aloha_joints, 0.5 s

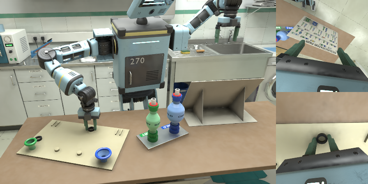R joints 94 78 -116 120 70 -62 65, 313 -396 22, 0 0 -100, 31 95 0, 36. L joints 8 129 22 105 133 -94 25, 340 391 461, 0 0 -100, 0 100 0, 110. Torso joints 505. Base. Camera 1298 -424 700, -86 27 -43, 30 95 -1
[0.134, 2.260, 0.387, 1.825, 2.315, -1.648, 0.442, 1.00, 1.635, 1.362, -2.033, 2.092, 1.224, -1.087, 1.141, 0.33, 0.505, 0.000, 0.000, 0.000]

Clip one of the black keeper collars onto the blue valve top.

[0.138, 2.259, 0.387, 1.825, 2.315, -1.649, 0.442, 1.00, 1.724, 1.365, -2.067, 2.129, 1.256, -1.130, 1.156, 0.22, 0.504, 0.000, 0.000, 0.000]
